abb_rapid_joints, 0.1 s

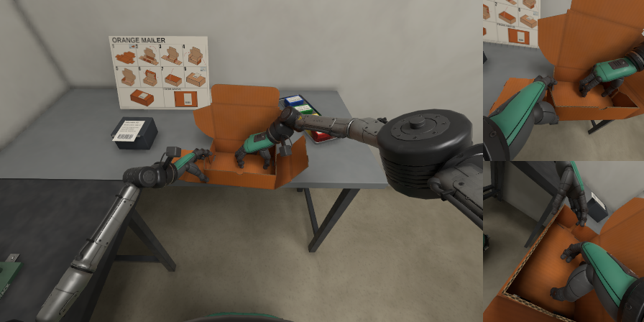R joints 80 8 -120 37 -28 47 98, 577 -25 867, 2 0 -100, 12 99 0, 65, tips 15 6 125, 24 86 125, 6 87 125, -10 40 66, -21 39 60. L joints 6 21 -12 98 48 -48 30, 506 107 901, 6 -73 -68, -99 -12 5, 74, tips -12 -43 119, 20 -129 108, 3 -135 106, -12 -131 104, -31 -125 83. Torso joints 358. Base. Head 2 46. Camera 92 2 1414, 68 2 -74, 3 -100 0
T_ROB_R: MoveAbsJ [80.2,8.5,-120.3,37.5,-28.3,46.7,98.0], vmax, fine, tool0;
T_ROB_R: g_MoveTo 65.1;
T_ROB_R: Set_thumb [15.2,6.5,124.6];
T_ROB_R: Set_index [23.8,86.4,125.1];
T_ROB_R: Set_middle [6.2,86.8,124.8];
T_ROB_R: Set_ring [-9.7,40.4,66.2];
T_ROB_R: Set_little [-21.5,38.9,60.1];
T_ROB_L: MoveAbsJ [6.2,20.6,-12.1,98.3,48.3,-48.5,30.1], vmax, fine, tool0;
T_ROB_L: g_MoveTo 74.1;
T_ROB_L: Set_thumb [-12.4,-42.7,119.0];
T_ROB_L: Set_index [20.2,-128.9,107.7];
T_ROB_L: Set_middle [3.0,-134.8,106.1];
T_ROB_L: Set_ring [-12.1,-130.6,104.2];
T_ROB_L: Set_little [-31.1,-125.2,83.1];
Set_torso [357.5];
Set_base [0.0,0.0,0.0];
Set_head [1.6,45.8];

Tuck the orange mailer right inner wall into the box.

T_ROB_R: MoveAbsJ [77.4,6.0,-119.8,31.7,-28.1,48.2,96.0], vmax, fine, tool0;
T_ROB_R: g_MoveTo 66.1;
T_ROB_R: Set_index [23.3,87.0,126.0];
T_ROB_R: Set_middle [6.1,87.0,125.8];
T_ROB_R: Set_ring [-9.8,40.5,66.2];
T_ROB_R: Set_little [-21.3,39.0,60.2];
T_ROB_L: MoveAbsJ [7.0,20.4,-12.2,97.0,48.8,-48.8,29.9], vmax, fine, tool0;
T_ROB_L: g_MoveTo 58.8;
T_ROB_L: Set_thumb [-11.7,-45.6,118.5];
T_ROB_L: Set_index [14.4,-133.0,103.7];
T_ROB_L: Set_middle [6.6,-126.0,111.0];
T_ROB_L: Set_ring [-12.1,-130.7,104.1];
T_ROB_L: Set_little [-31.1,-125.4,83.3];
Set_base [-0.1,0.0,0.0];
Set_head [1.7,45.8];
